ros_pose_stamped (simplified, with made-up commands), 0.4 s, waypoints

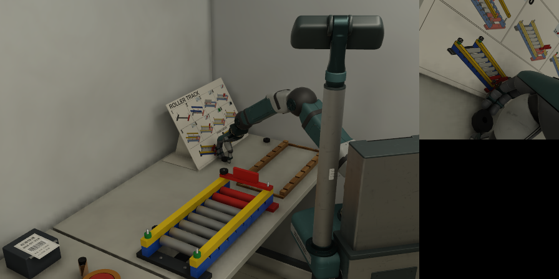R 709 297 16, 0 0 -100, 92 40 0, 40, tips 15 20 124, 24 74 125, 6 75 125. Base. Camera -1142 654 955, 90 -14 -41, -17 -99 -2
pose: {position: {x: 0.7090, y: 0.2966, z: 0.0163}, orientation: {x: 0.549, y: 0.836, z: 0.000, w: 0.000}}
gripper: {position: 0.0396}
thumb: {thumb_x: 0.0151, thumb_y: 0.0196, thumb_z: 0.1240}
index: {index_x: 0.0238, index_y: 0.0740, index_z: 0.1252}
middle: {middle_x: 0.0062, middle_y: 0.0745, middle_z: 0.1250}
base: {forward: 0.0000, left: 0.0000, turn_left: 0.000}

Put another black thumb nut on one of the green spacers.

pose: {position: {x: 0.7089, y: 0.2966, z: 0.0166}, orientation: {x: 0.549, y: 0.836, z: 0.001, w: 0.000}}
gripper: {position: 0.0262}
thumb: {thumb_x: 0.0153, thumb_y: 0.0263, thumb_z: 0.1240}
index: {index_x: 0.0238, index_y: 0.0656, index_z: 0.1252}
middle: {middle_x: 0.0062, middle_y: 0.0674, middle_z: 0.1250}
base: {forward: 0.0003, left: 0.0000, turn_left: 0.000}
